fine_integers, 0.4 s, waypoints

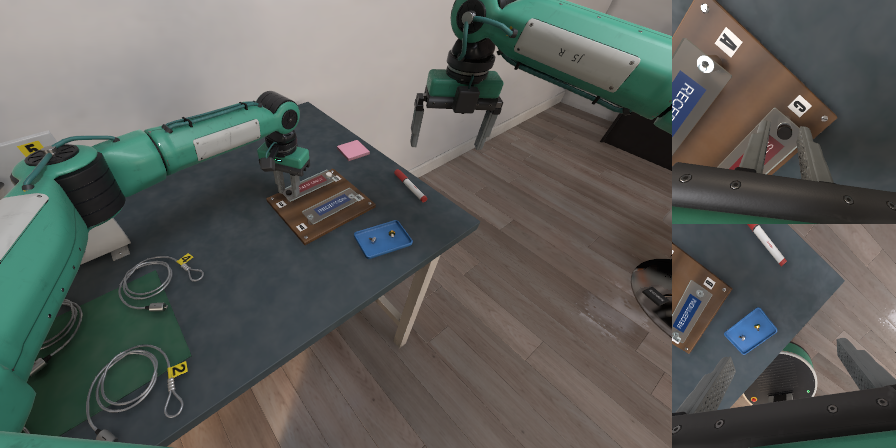R 674 -162 1049, 0 0 -100, 0 -100 0, 110. L 741 173 849, 0 0 -100, 29 96 0, 30. Camera 136 6 1380, 68 5 -73, 8 -100 0
67427,-16218,104944,31407,-8,-32,11000,74069,17316,84910,4660,31049,-57,2962

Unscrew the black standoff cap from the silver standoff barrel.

67424,-16213,104940,31407,-9,-18,11000,74040,17336,84890,17717,25967,-81,2962
